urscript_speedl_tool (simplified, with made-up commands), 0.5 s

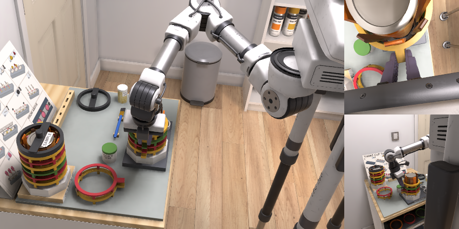R -12 858 896, 3 96 29, 100 0 -9, 15. Base. Camera 1005, 5 64 76, 100 -8 0

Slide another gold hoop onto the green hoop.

speedl(in_tool([-0.004, 0.000, 0.011, 0.00, 0.01, 0.00]), a=5)
rq_move(195)
set_base([0.000, 0.000, 0.000])
